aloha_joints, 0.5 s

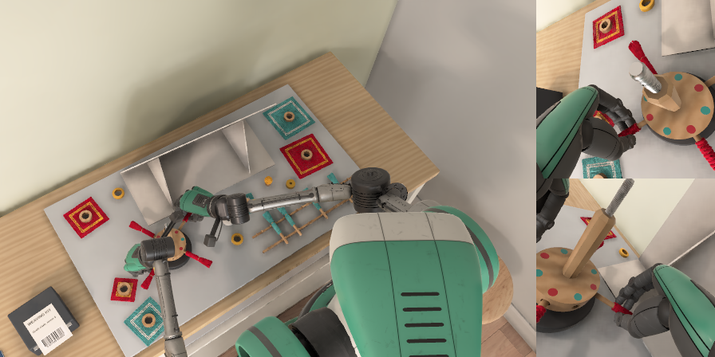R joints 55 12 -82 76 16 -44 55, 536 106 860, 19 11 -98, 85 47 22, 8, tips 15 35 125, 24 58 126, 6 58 125, -10 43 56, -22 42 51. L joints 14 27 -17 102 14 -92 48, 456 255 857, -26 -14 -96, -83 -48 30, 8, tips 13 -35 124, 23 -57 125, 7 -57 126, -10 -43 56, -22 -42 51. Torso joints 346. Base. Camera -45 374 2261, 35 -33 -88, -57 -82 8
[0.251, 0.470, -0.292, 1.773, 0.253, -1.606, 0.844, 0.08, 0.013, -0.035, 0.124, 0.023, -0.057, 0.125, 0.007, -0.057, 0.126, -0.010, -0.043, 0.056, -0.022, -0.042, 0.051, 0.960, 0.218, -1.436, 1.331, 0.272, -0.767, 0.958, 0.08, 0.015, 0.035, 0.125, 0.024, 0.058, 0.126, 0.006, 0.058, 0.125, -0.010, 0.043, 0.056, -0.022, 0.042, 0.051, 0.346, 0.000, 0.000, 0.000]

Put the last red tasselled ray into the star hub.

[0.251, 0.471, -0.291, 1.774, 0.254, -1.605, 0.844, 0.00, 0.020, -0.055, 0.118, 0.021, -0.047, 0.121, 0.006, -0.047, 0.122, -0.010, -0.044, 0.056, -0.021, -0.041, 0.052, 0.956, 0.208, -1.436, 1.332, 0.263, -0.777, 0.963, 0.00, 0.017, 0.049, 0.120, 0.022, 0.050, 0.123, 0.006, 0.050, 0.121, -0.010, 0.043, 0.056, -0.022, 0.042, 0.051, 0.346, 0.000, 0.000, 0.000]
